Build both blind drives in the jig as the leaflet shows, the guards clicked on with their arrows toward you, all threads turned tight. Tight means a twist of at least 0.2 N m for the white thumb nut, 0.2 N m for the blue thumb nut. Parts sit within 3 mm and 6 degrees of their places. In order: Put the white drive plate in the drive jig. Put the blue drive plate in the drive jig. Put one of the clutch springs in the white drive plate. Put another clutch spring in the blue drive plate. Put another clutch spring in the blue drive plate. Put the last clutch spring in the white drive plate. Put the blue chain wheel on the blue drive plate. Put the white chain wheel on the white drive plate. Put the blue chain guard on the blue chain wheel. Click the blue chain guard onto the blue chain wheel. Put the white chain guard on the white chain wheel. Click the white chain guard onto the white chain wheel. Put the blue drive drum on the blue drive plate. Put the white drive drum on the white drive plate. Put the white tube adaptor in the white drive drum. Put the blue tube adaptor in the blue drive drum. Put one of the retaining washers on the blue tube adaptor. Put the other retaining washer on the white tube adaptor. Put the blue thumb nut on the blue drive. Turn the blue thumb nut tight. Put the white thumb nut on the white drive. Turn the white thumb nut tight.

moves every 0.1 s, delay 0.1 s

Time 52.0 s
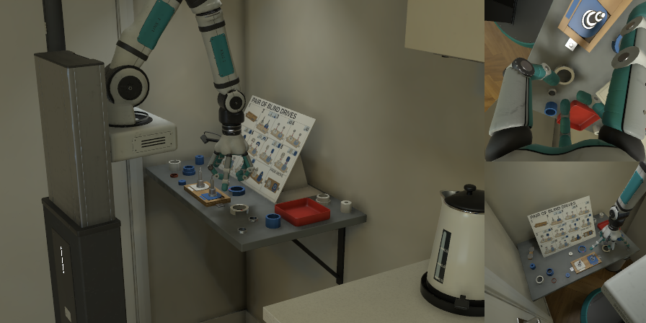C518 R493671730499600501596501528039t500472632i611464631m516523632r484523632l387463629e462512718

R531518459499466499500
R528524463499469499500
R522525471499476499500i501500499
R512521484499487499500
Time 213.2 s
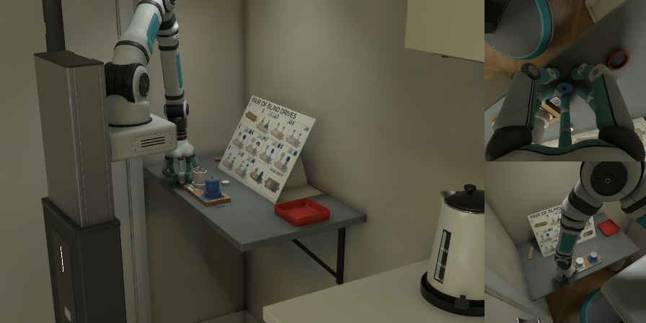C518 R444692796503600496589499546041t500471646i528491646m517523646r483523646l473491646e434532768

Ri496501500l504501500
Rt500505500i496501500m497496500r503496500l504501500
Rt500505500i496501500m498496500r503496500l504501500
Rt500505500i496501500m498496500r503496500l504502500
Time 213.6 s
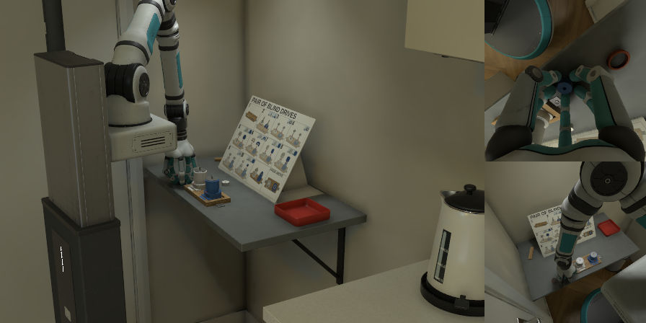C518 R444692796503600496589499546030t500477647i523492646m514519646r486519647l477492647e434532768

Rt500505500i496501500m497496500r503496500l505502500
Rt500505500i496501500m497496500r503496500l505502500
Rt500499500i496502500m497496500r500499500l505501500
Ri496502500m500500499l500500499
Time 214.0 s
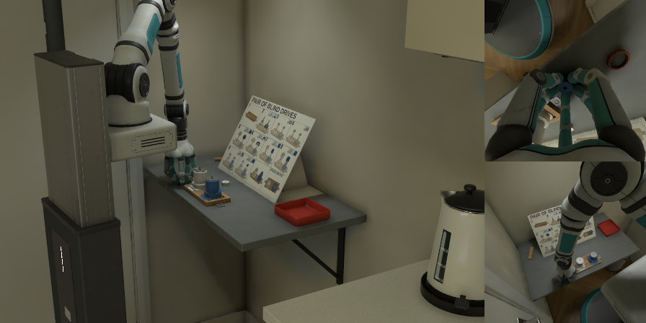C518 R444692796503600496589499546024t500481647i519494647m512516647r488517648l481494647e434532768

Rt500499499i495502500m500500499l500500499
Rt500506498i496501498m496495497r504494497l506502497
Rt500509497i493502495m493491496r507490495l511504495
Rt500510497i491503494m492490495r509489494l514504494
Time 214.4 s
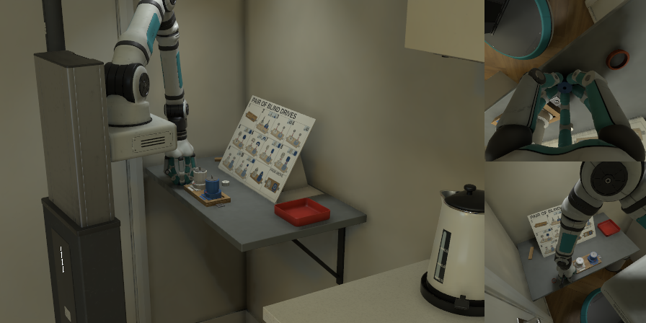C518 R444692796503600496589499546022t500481647i517494646m511515647r488516647l481494647e434532768

R500497499t500508496
R500490499t500508496l512504494
R500478499
R500462498m492491494
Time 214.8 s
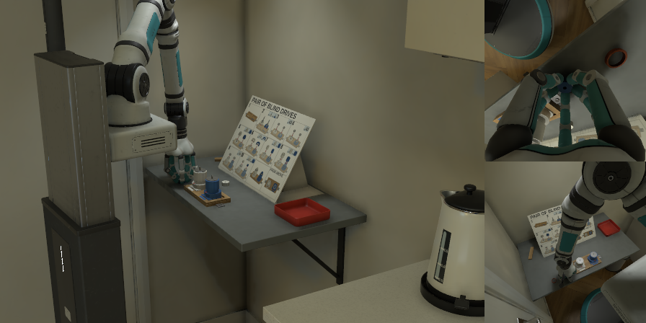C518 R444687796503600496589499547021t500482647i517494646m511515647r489516647l481494647e433528765

R504451493
R513450481500499500500t500509496r508489493l513503494
R523459468i490504495m491489493r508488493l514503493
R531475457t500509495r508488492
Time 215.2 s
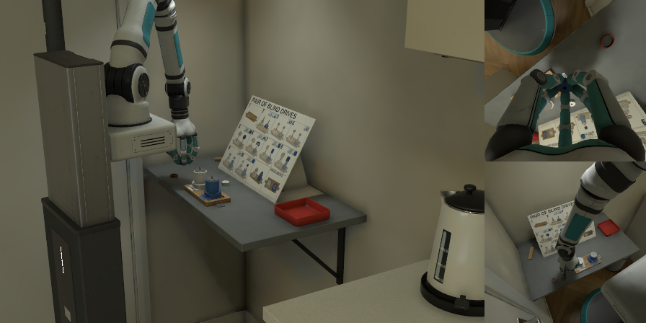C518 R451667786503600497588499547021t500482647i517495646m511514647r489516647l481494647e433514748

R536487451
R537493449t500510495m491490493l514504493
R536495450
R534497454
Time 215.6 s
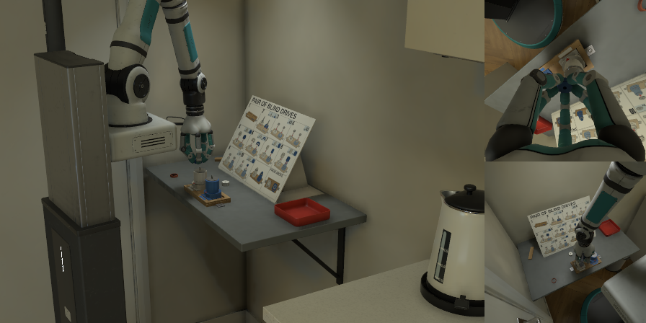C518 R464664768503600497588499547021t500482647i517495646m511514647r488515647l481494647e440508735

R528499461
R518503475
R510505487
R504504494
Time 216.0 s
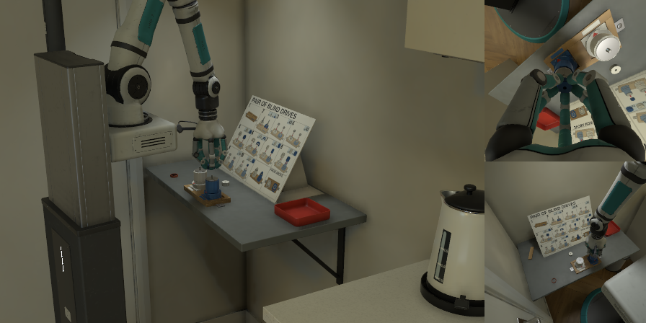C518 R473665756503600496588499547021t500482647i517495646m511514646r488515647l481494647e444508730

R502502497
hold
Ri491503495r509489493
hold
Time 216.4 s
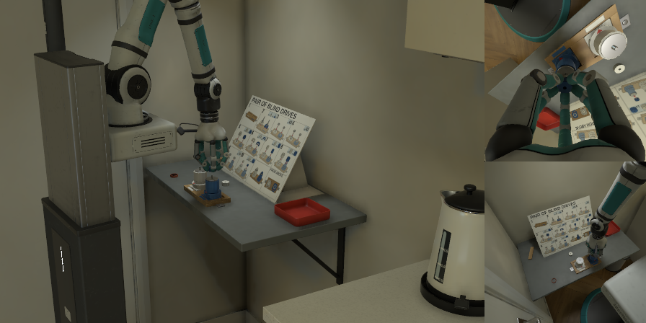C518 R473665756503600496588499547021t500482647i517495646m511514646r488515647l481494647e445508731

hold
hold
hold
hold
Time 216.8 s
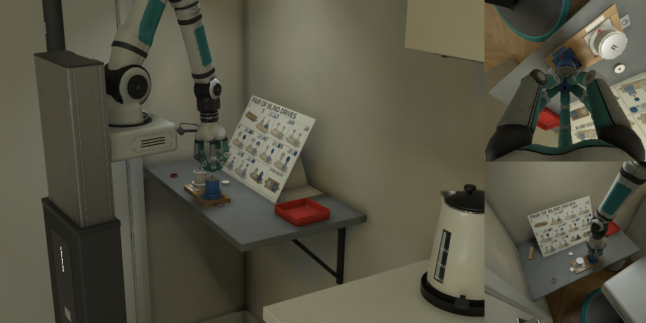C518 R473665756504600496588499547021t500482647i517494646m511514647r489515647l481494647e445508731

hold
hold
R500500499
hold
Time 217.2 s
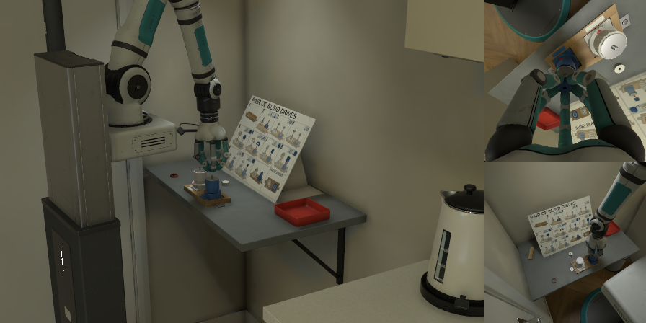C518 R473666756504600496588499547021t500482647i517494646m511514647r489515647l481494647e445508731

hold
hold
R499505499i492503496m491489492
R499509499
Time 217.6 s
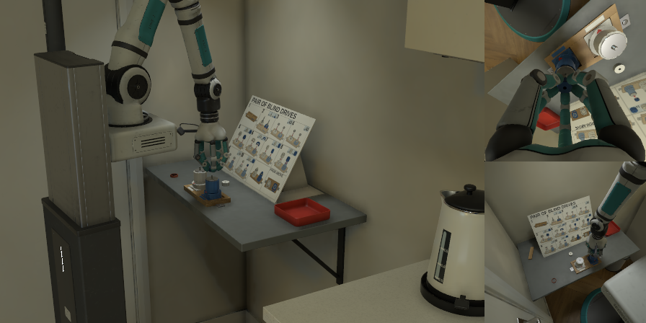C518 R473667756504600496588499547021t500482647i517494646m511514646r489515647l481494647e446509731

R499510499
R500508499
R500507499
R500506499
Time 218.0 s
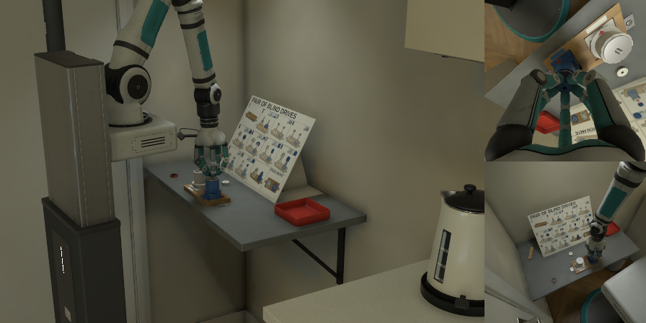C518 R473671756503600496588499547021t500481647i517494646m511514646r489515647l481494647e449511735

R500504499
hold
Rt501511494m490490493l515503492
hold
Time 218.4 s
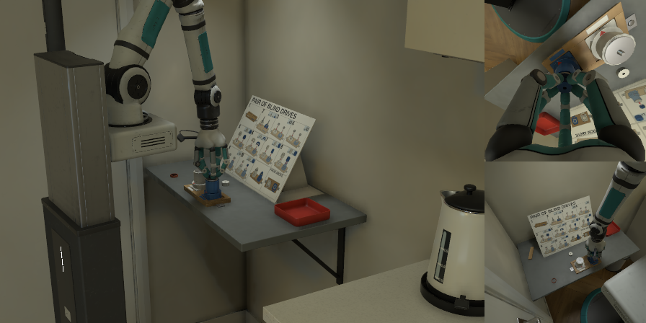C518 R473671756504600496588499547021t500482647i517494646m511514646r489515647l482494647e449512735

Rt501508496i494502497m492492495r506492495l511502494
Rt500503499i498501499m497497498r502497498l504501498
Rt500499500i501500500m501500500r500501500l499500500
hold
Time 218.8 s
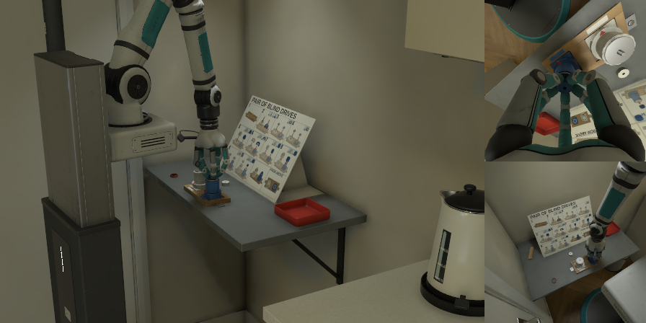C518 R473671756504600496588499547023t500481647i518494646m512515646r488516647l481494647e449512735

Rt500499500i501500500m500501500r500501500l499500500
Rt500499500i501500500m500501500r499501500
Rt500497500i503499500m501503500r498502500l497499500
Rt500494500i505498500m503505500r497504500l495498500
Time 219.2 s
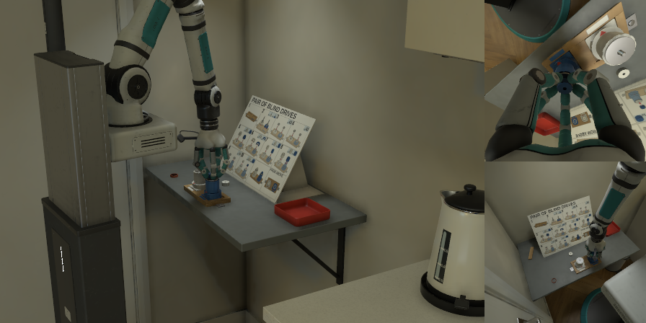C518 R473672756504600496588499547027t500478647i520494646m513517647r487518647l479493647e450512736

Rt500495500r498503500l496499500
Rt500498500i503499500m501503500l498499500
R500499498500496500500
R500499498500480501500
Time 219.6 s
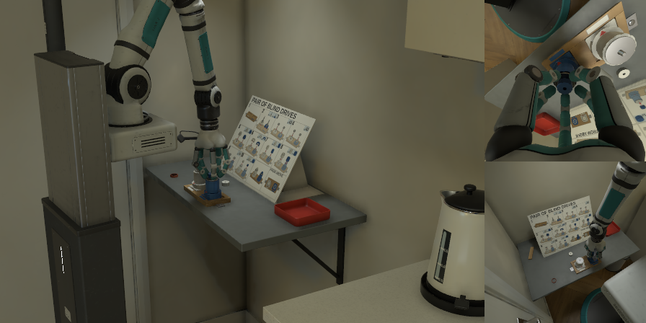C518 R473672756504600496587499549034t500475647i523492646m515520647r485520647l476492647e450512736

R499499499500462502500r500500499
R500499499499453502500
R500499498499452502500
R500499498499451502500
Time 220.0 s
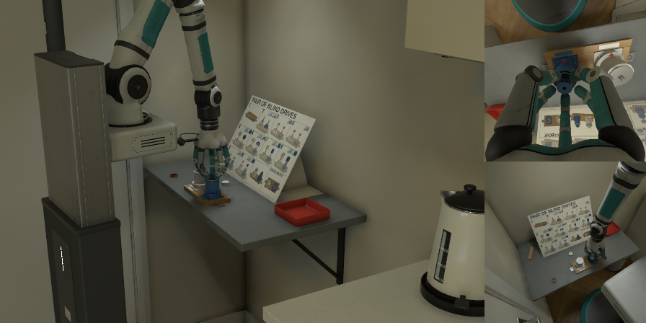C518 R473672756503600497542502591034t500475647i524492646m515520647r485520646l476492647e450512735

R500498498500451502500
R500498498500451502500
R500499498499452502500
R500499499499452501500
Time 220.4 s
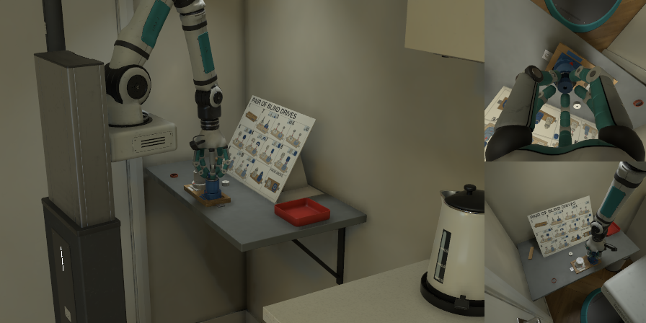C518 R473671756502600498472503596034t500475647i524492646m515520647r485520646l476492647e450512734

R500499499500451501500
R499499499500451502500
R499499498500451502500
R500499498500451501500
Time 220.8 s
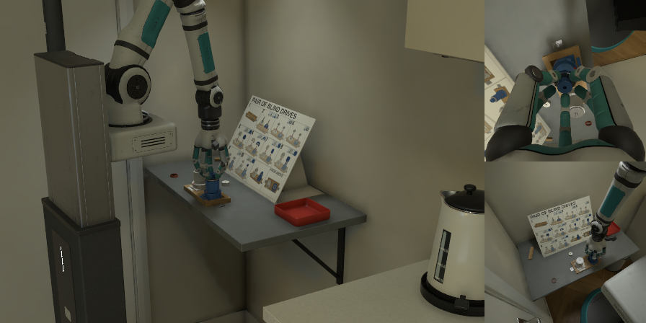C518 R473671756501600498415501553034t500475647i524492646m515520647r485520646l476492647e450512734

R500499498501451501500
R500499499501452501500
R500499499500452501500
R500499499500451500500
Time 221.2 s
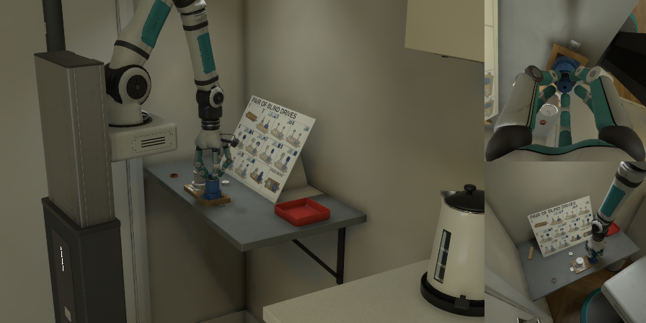C518 R473671756500600499401500485034t500475647i524492646m515520647r485520646l476492647e450512734

R500499498501460500500
R500499498501479500500
hold
hold
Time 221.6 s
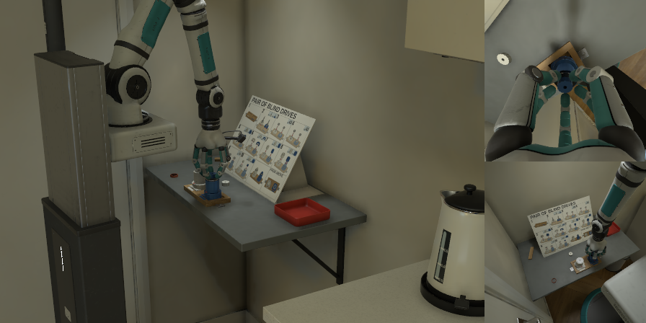C518 R473671756500600500413500450034t500475647i524492646m515520647r485520646l476492647e450512734

Rt500502499i499500500m499499500l502501499
Rt500506499i496502500m497496500r502497500l506502499
Rt500505500
Rt500504500i496502500m497496500r502497500
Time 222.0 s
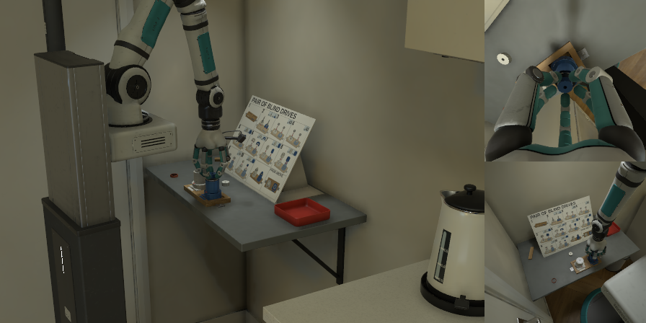C518 R473671756500600500413500450028t500479646i521493647m513518647r486519646l480493646e450512734

Rt500499500i495501500m497495500r503496500l504501500
Ri495501500m497495500l500500501
Ri499500500m500500499r503496500
Rt500501500i498501499m498497498r501499499l502501499
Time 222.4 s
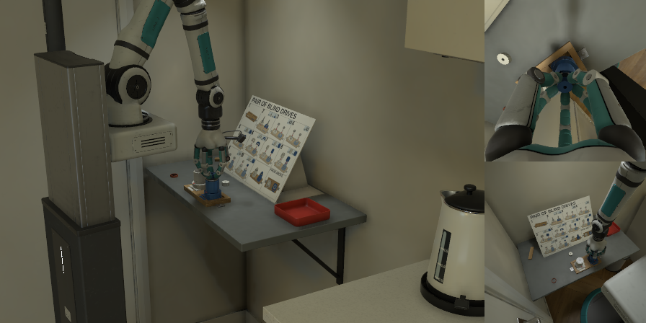C518 R473671756500600500413500450024t500478646i519494647m511516648r488516647l480493647e450511733

Rt500505498i493502496m495494496r503495497l507502496
Rt500508497i489504494m492489494r506492494l512504494
R500499499500502500500t500506497i490503495m494491495r505493496l510503495
R500499499500519500500r505494496
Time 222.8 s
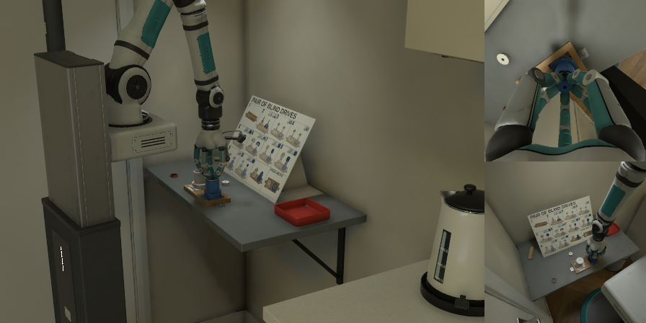C518 R473671756500600500411500454022t500480646i518494646m511514647r489515646l481494647e450512734

R499499499500540500500i492503496
R499499499500551500500i492504496
R500499498500553500500i490505495m493492495r505493496l510503495
R500499498500553500500t500507497i489505494m491490494r506492495l512503494
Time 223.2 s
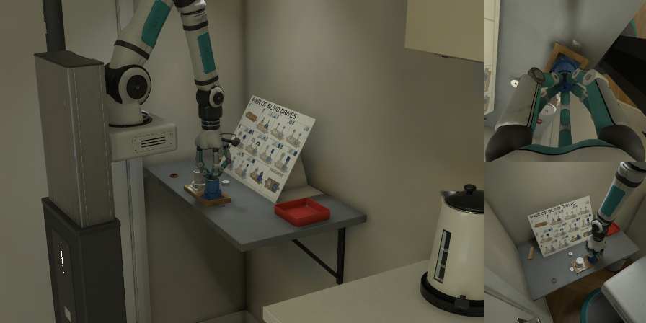C518 R473671756500600499403500526022t500480646i517494646m511514647r489515646l481494647e450512734

R500499498501553500500t500508496i488505493m491490493r507491494l513503493
R500499499501553500500
R500499499500553500500
R499499498500553500500i489505494
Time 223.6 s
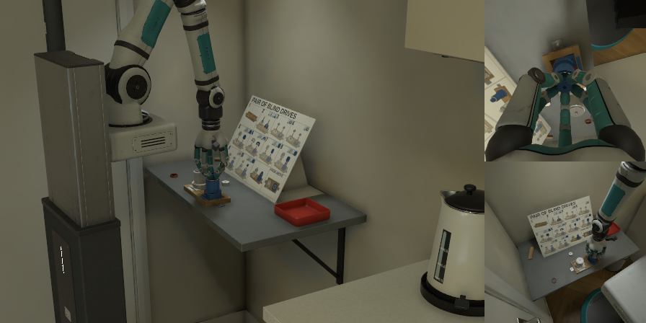C518 R473671756500600500441500581021t500480646i517494646m510514647r489515646l481494646e451512734

R499499498500553500500
R500499498500553500500
R500500498500552500500
R500500498500553500500
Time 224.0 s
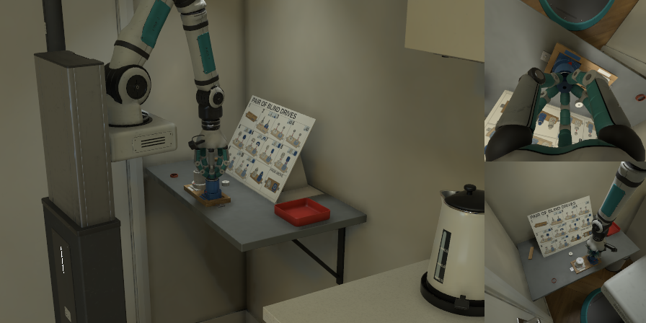C518 R473671756500600500515500599021t500480646i517494646m510514647r489515646l481494646e451512734

R499499498500553500500
R499499498500553500500
R499500498500553500500
R500500498500553500500
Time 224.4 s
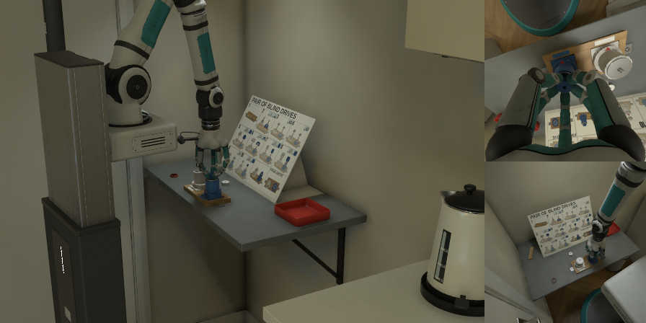C518 R473671756500600500580500560021t500480646i517494646m510515647r489515646l482494646e450512734

R500499498500553500500
R500499498500553500500
R499500498500553500500
R499500498500553500500
